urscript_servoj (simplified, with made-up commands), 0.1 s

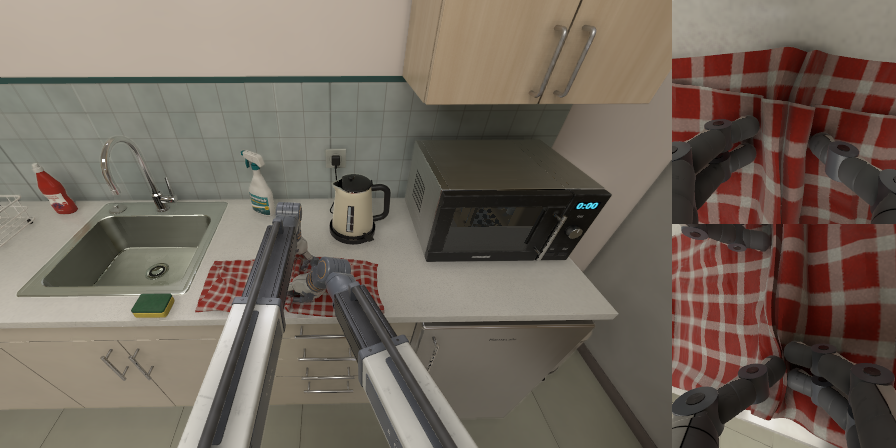R joints -30 83 125 26 -55 101, 577 232 26, 23 55 -80, 23 -83 -50, 0, tips 0 -8 144, 12 8 145, -12 9 145. L joints 7 87 210 -2 -82 93, 695 262 17, 8 4 -100, 18 -98 -3, 38, tips 0 28 145, 12 -26 146, -12 -29 146. Torso joints 691. Camera 45 14 763, 76 13 -63, 16 -99 0
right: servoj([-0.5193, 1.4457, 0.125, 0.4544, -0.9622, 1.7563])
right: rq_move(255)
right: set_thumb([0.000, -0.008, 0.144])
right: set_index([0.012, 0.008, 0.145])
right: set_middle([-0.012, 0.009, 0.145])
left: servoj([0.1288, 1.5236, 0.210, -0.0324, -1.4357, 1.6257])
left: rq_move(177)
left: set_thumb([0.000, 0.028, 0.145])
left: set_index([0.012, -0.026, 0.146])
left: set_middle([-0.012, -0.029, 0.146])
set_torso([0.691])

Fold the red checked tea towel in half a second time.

right: set_thumb([0.000, 0.008, 0.135])
right: set_index([0.012, -0.005, 0.139])
right: set_middle([-0.012, -0.004, 0.140])
left: servoj([0.1285, 1.5194, 0.210, -0.0351, -1.4322, 1.6264])
left: rq_move(251)
left: set_thumb([0.000, 0.007, 0.138])
left: set_index([0.012, -0.011, 0.142])
left: set_middle([-0.012, -0.011, 0.142])
